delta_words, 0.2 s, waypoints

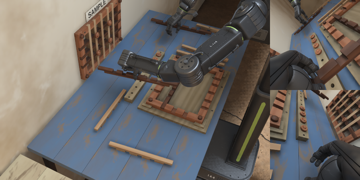R 240 1016 1495, 4 100 2, -89 4 -45, 30, tips 12 18 104, 20 60 105, 5 61 105, -8 34 55, -18 32 50. L 20 995 1089, 0 100 0, -30 0 -95, 14, tips 13 -25 104, 20 -51 105, 6 -51 106, -9 -36 47, -18 -35 42. Base. Camera 1102, 1 71 71, 100 -1 0

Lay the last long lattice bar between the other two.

R right 12 up 1 away 40 tipaway 2 ccw 8 tipright 2 open 1t500500500m500500500r500500500l500500500 L right 0 close 14t501488496i499506498m500506498r500500500l500500500 B500500500
